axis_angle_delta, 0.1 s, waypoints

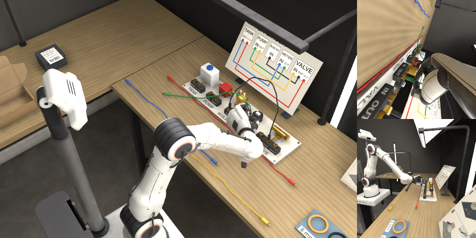R 707 160 92, 90 21 -37, -23 97 0, 0, tips 24 56 155, 28 76 158, 10 62 92, -14 58 83, -30 58 75. Base. Camera -172 -608 1373, 36 55 -75, 81 -58 -3

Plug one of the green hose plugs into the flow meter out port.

position: -0.2 0.0 -1.5; rotation: -0.14 0.98 -0.11 0.5; thumb: 0.2 1.1 -0.6; index: 0.2 -1.3 -0.7; middle: 0.0 0.2 -0.2; ring: -0.1 0.1 -0.3; little: 0.0 0.1 -0.3
base: 0.0 0.0 0.0
